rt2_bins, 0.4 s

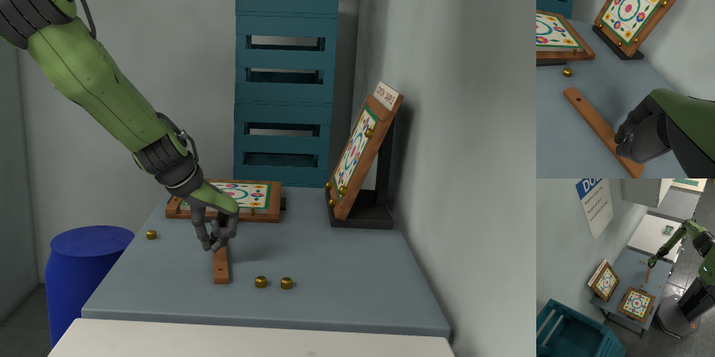R 238 -419 897, 3 12 -99, 96 -29 -1, 0, tips 15 41 125, 24 53 126, 6 51 126, -10 40 66. Base. Camera -347 -1132 1283, 69 67 -27, 71 -71 3

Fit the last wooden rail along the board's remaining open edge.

0 143 137 135 127 130 100 172 128 112 128 129 143 128 128 145 128 128 128 128 128 128 128
